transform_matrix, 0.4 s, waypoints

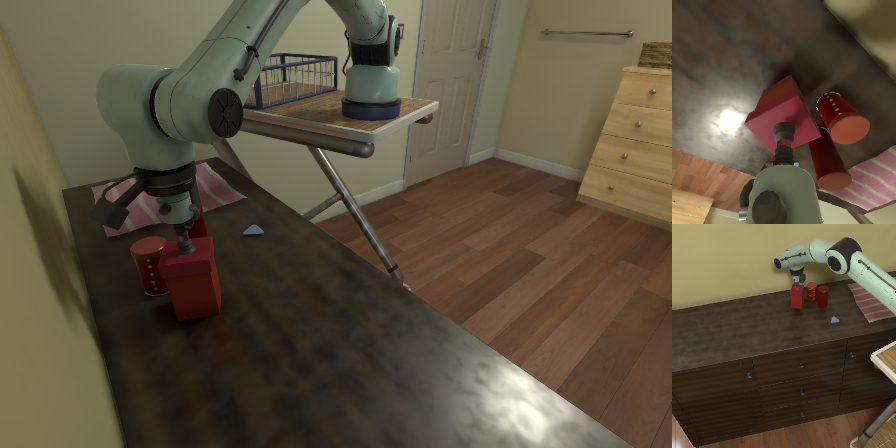R 365 -771 104, 0 0 -100, -86 -51 0, 0. Camera 764 -991 385, -48 72 -50, 83 56 0
matrix: 0.509 -0.861 -0.001 0.365 -0.861 -0.509 0.000 -0.771 -0.001 0.001 -1.000 0.104; gripper: 0.000

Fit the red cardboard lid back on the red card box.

matrix: 0.509 -0.861 0.000 0.365 -0.861 -0.509 0.001 -0.771 0.000 -0.001 -1.000 0.100
